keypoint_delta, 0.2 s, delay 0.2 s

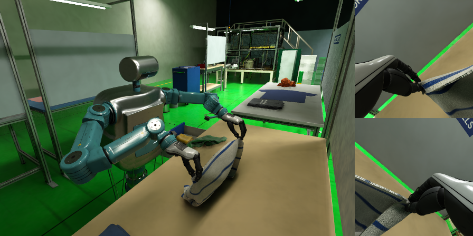R 52 423 562, 28 94 -21, 74 -35 -57, 0, tips 17 38 126, 22 52 126, 7 53 127. L 302 429 871, 29 93 -22, -75 37 55, 0, tips 17 -44 124, 23 -58 125, 4 -48 125. Base. Camera 1435, -1 34 94, 100 3 0

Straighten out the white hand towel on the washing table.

R520444498531487482530482486t504543476i495472485m498484491 L524449508523487476520481476t503463478i496524488m502514491 B500500500
